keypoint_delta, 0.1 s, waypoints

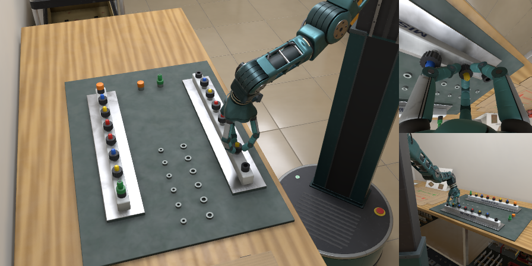R 109 864 935, 0 98 -22, 32 -21 -93, 23, tips 0 -19 152, 17 10 151, -18 10 152. Base. Camera 1804, 0 66 75, 100 0 0

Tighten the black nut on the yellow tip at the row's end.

R506501503501496481476500506t500513494i485491491m515490491 B500500500
